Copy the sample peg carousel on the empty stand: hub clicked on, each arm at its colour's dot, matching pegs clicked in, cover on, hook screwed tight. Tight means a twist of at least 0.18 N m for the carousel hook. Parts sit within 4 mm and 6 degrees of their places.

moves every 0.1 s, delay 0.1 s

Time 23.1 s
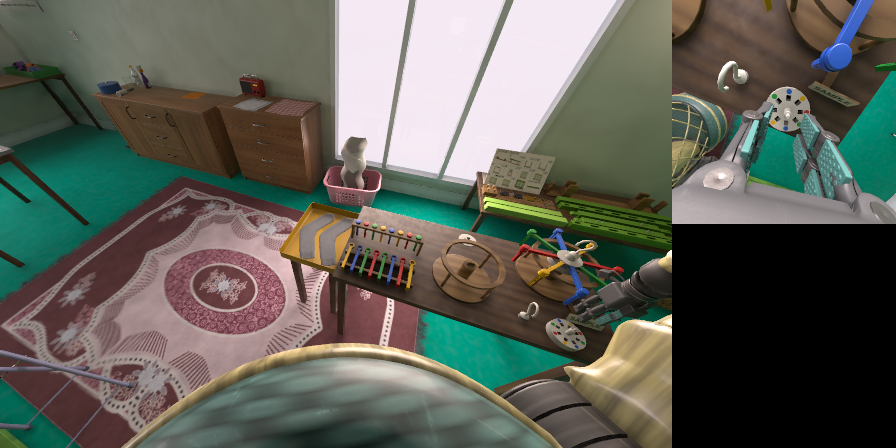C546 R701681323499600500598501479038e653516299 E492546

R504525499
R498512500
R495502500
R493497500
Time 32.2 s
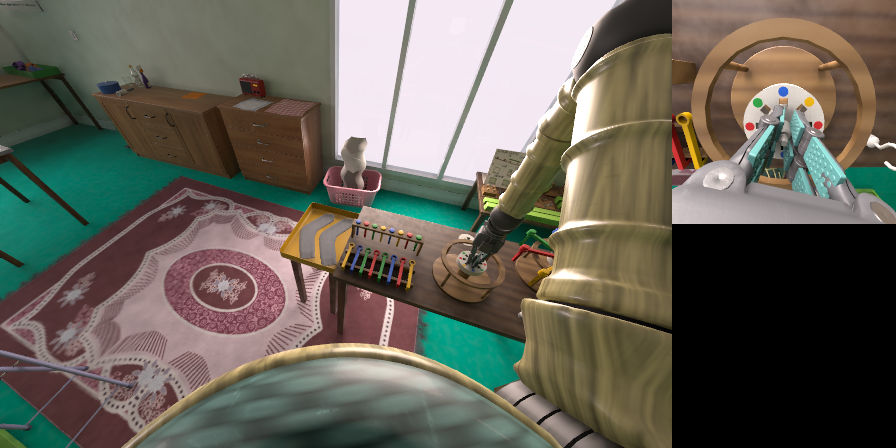C546 R634684378500600500579500439011e600516348 E492546

R499500498
R499497498
hold
hold
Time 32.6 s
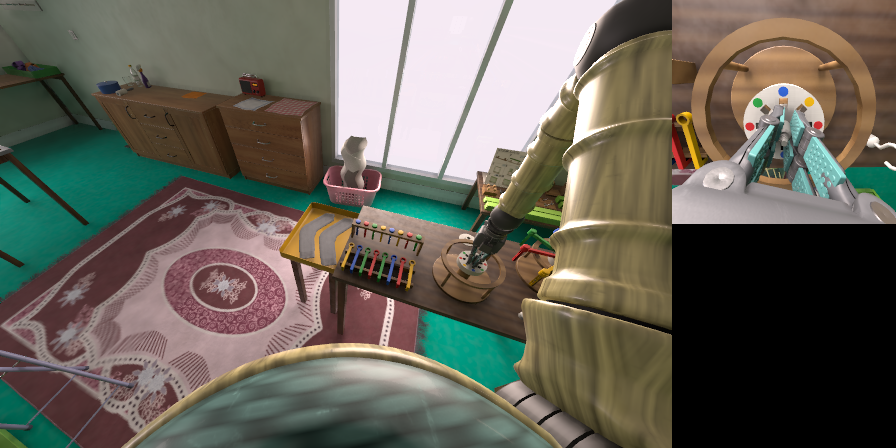C546 R634683377500600500579500439011e599514347 E492546

R500498498
R500500498500500500519
hold
hold
hold
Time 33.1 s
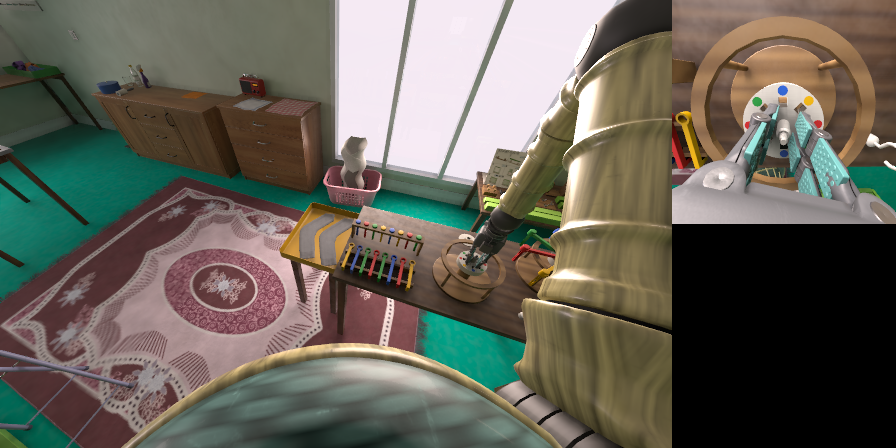C546 R634683377500600500579500439030e600515347 E492546

R499499500
R498493500
R498484500
R495472499500499500500
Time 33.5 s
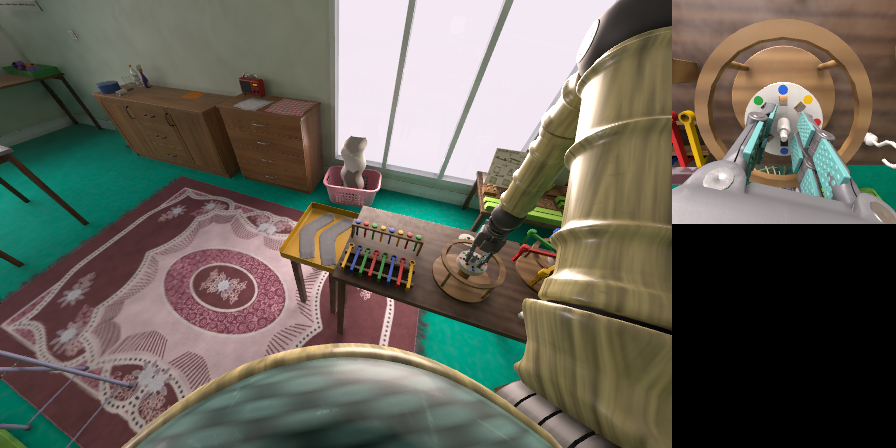C546 R634681377500600500579500439030e599513346 E492546

R488466498500498500497
R469477496500495500500
R450492493500493500500
R442501492499492500500
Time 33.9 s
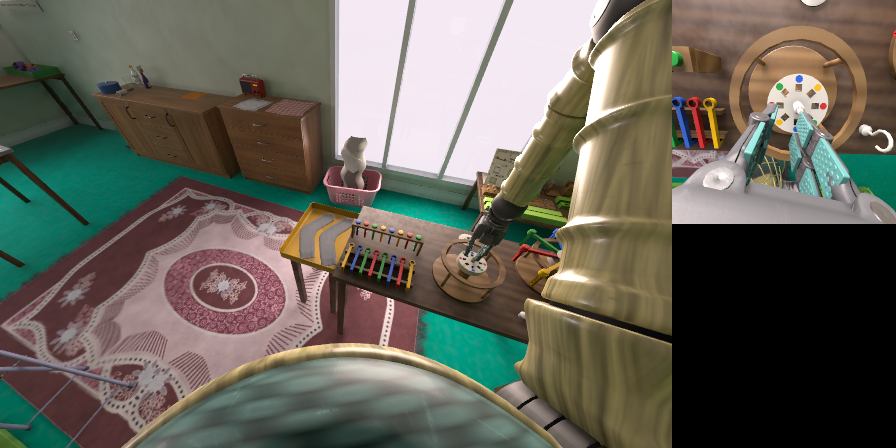C546 R624670376500600501582501443027e593503342 E492546

R441502492499491500500
R441501492500490500500
R441501492500491500500
R441507492500491501500
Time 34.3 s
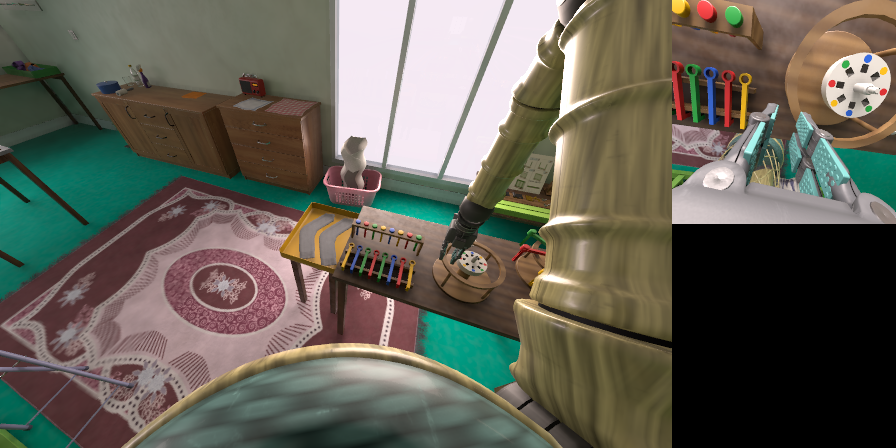C546 R599670372500600500589500455027e579499343 E492546

R444516493500492501500
R456532495500494501500
R470546497500495501500
R485553498
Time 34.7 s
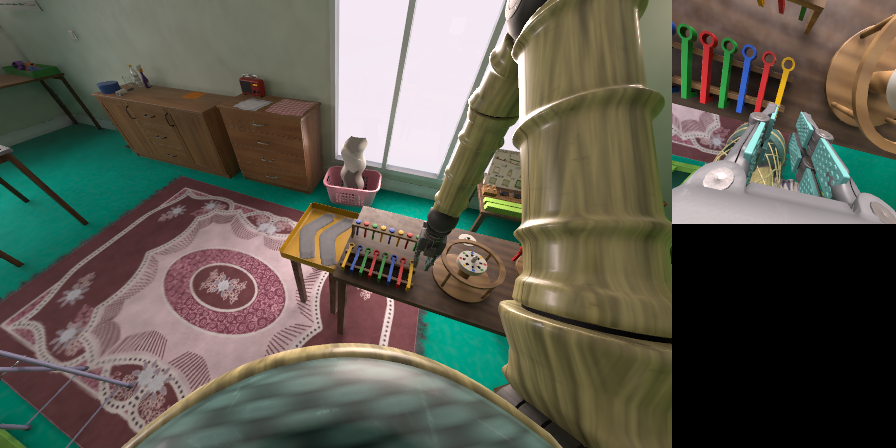C546 R578680370500600500594500465027e568502348 E492546

R496552500
R500540500
R500526500
R500513500
